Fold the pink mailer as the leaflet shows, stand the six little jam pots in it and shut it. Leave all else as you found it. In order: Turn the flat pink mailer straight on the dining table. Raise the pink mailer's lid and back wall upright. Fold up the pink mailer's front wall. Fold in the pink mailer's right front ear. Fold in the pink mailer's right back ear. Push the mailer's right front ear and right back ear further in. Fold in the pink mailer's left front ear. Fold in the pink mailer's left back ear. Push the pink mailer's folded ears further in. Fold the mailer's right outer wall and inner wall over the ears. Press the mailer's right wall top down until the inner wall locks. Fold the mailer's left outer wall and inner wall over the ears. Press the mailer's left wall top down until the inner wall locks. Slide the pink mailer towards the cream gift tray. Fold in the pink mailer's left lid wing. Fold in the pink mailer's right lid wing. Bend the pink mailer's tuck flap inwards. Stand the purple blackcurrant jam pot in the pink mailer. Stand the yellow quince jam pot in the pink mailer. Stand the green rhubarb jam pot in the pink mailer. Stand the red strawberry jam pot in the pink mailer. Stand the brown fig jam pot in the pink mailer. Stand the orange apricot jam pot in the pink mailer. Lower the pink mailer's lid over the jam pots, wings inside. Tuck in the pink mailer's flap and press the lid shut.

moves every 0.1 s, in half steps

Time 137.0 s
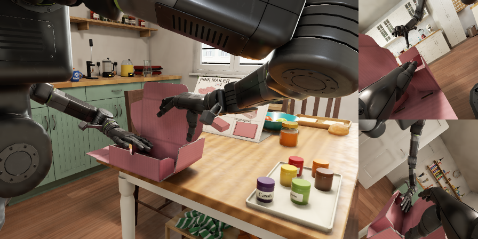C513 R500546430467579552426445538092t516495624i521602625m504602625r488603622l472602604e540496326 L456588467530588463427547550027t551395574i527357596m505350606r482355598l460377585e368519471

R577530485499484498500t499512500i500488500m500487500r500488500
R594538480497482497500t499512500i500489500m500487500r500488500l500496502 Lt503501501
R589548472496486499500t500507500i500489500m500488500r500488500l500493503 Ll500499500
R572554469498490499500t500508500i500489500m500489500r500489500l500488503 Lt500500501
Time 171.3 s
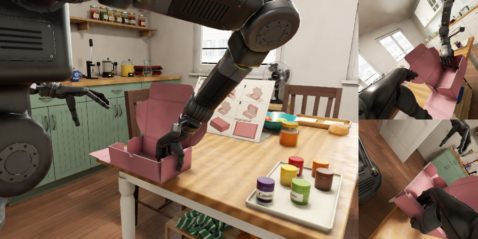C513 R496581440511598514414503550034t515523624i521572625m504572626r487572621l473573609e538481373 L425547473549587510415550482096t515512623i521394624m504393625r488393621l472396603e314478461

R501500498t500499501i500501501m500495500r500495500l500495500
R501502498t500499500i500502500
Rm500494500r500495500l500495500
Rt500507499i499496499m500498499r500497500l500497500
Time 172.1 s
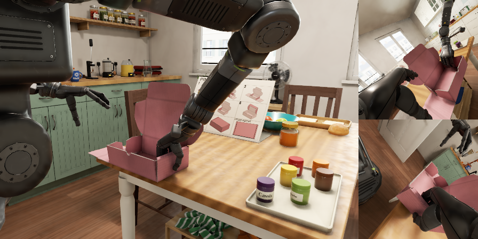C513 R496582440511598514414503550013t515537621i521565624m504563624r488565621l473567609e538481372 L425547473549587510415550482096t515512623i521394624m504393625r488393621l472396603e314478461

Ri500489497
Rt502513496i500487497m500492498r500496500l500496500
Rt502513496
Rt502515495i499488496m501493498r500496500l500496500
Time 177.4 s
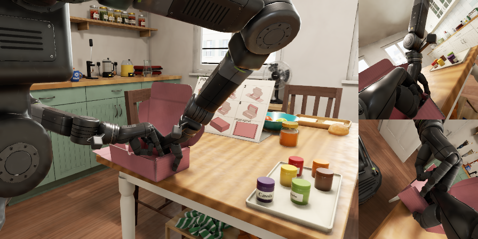C513 R496582440511598514414503550003t516539623i519558624m504555625r488553621l472556609e538482372 L487568433563576518427565480000t521456580i517453624m506456575r490460566l478461560e369535454

Rt499514495i501488495m500496498r500499500 Lm500502499
Rt498510497i499489496m500495498r499500500 Li499497501
Rt498508497i500490496
Rt498507498i500491497m500496498
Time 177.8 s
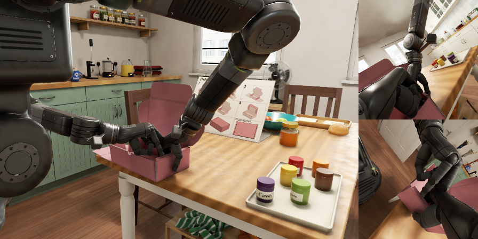C513 R496582440511598514414503550004t516538623i520558625m504555625r487553621l472556609e538482372 L487568433563576518427565479000t521456580i517451625m506457575r490460566l478461560e369535454

Rt498507498i500492497r501500500 Li500499500m501501499
Rt498506498i500493497m500497498r501499500
Rt498506498i500493498m501498499
Rt498505498i500494498 L499512502i500498501
L499516502m500500499
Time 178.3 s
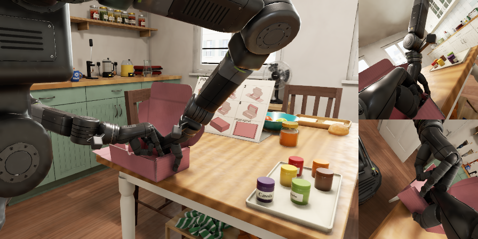C513 R496582440511598514414503550005t516537624i521558625m504556625r488553621l472556609e538482372 L487568433563576518427565480000t521456580i517452625m507457574r490460566l478461560e369535454

L498518501
L498522501i499500500
L499524502m499501499
Rm500498500 L499526502i500502499
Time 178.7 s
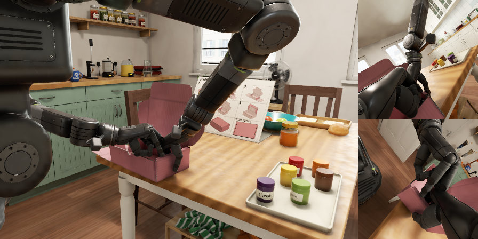C513 R496582440511598514414503550005t515537623i521558625m505556625r488553621l472556609e538482372 L487568433563575518428566480000t521456580i517449625m506456575r490460566l478461560e369535454

L499526504
Ri500494498
Li501507497
Li501505498
Li501506498m500501498
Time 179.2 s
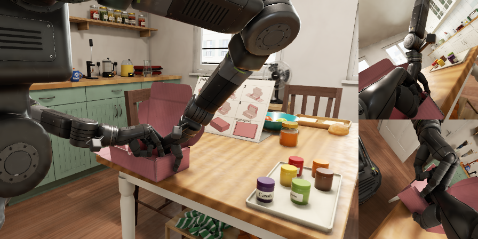C513 R496582440511598514414503550005t515537623i521559625m505556626r488553621l472556609e538482372 L487568433564575518428566480000t521456580i517449625m506456575r490460566l478461560e368535453

L501524502
Li501507498m501502498
Rt499504499i500495498m500499499
Rt499503500i500496499 L501518502i501507498
Rt499502500i500497499 L501512502i501508498
L501506502i501506498m500501498
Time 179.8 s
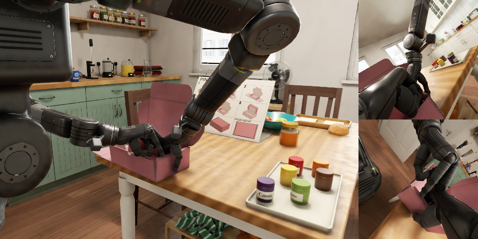C513 R496582440511598514414503550006t515536624i521559625m505556625r488553621l472556609e538482372 L487568433563575518428566480000t521456580i517451625m507457574r490460566l478461560e369535454

Rt499502499i500498499 L501500502i501507497
R498494499500500500500 L499498502i501507497
Rt500501499 Li501507497
Rl500499500
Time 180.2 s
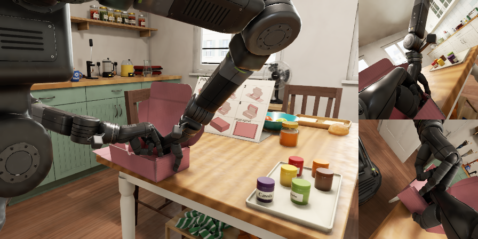C513 R496582440511598514414502550007t515536624i521559624m505556625r488553621l472556609e538482372 L487567433562576518427565479000t521456580i518456623m506458573r490460566l478461560e369535455

Li501504499
Rt499502500i500498500r500501500 Lm500499500
L500502500i500502499m500499501
Li500501499
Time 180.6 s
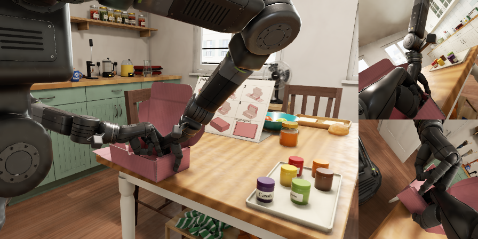C513 R496582440511598514414502550008t515535624i521559625m505556625r488553621l472555609e538482372 L487567433562576518427565479000t521456580i518456623m506457573r490460566l478461560e369534455

Li499499500
Li499497501m499499502
L500504500
L498508499i499497501
L498512499i500499500m500499501
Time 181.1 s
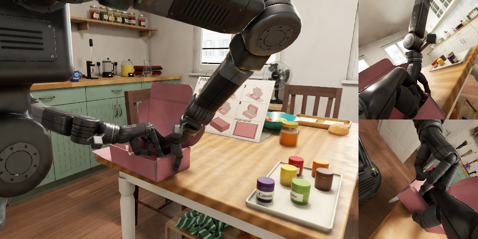C513 R496582440511598514414502550007t515535624i521559625m505556625r488553621l472555609e539482372 L487568433562576518427565479000t521456580i518454624m506456575r490460566l478461560e369535454

Rt499503499 L500516500
L499518502i500499500
L499520502i499500500
L499522502
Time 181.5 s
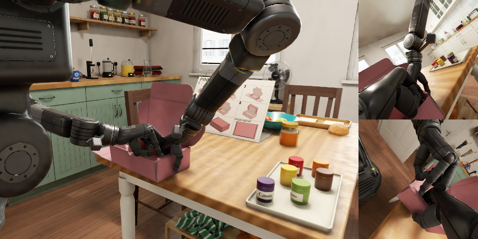C513 R496582440511598514414502551007t515535624i521558625m505556625r488553621l472555609e538482372 L487568433563575518427566480000t521456580i517453624m506455575r490460566l478461560e369535454

Li499498501m501501499
L501522504
hold
Rt500504499 Lm500502498
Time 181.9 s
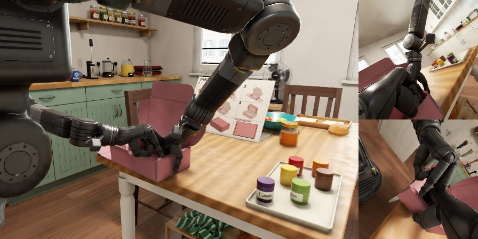C513 R496582440511598514414503551007t515535624i521558625m505556625r488553621l472555609e538482372 L487568432563575518428566480000t521456580i517451625m506455575r490460566l478461560e369535454

Rm499500500
Rt501504499 Li500502499
hold
Rm500499500
Rt500503500 L503520505i500499500
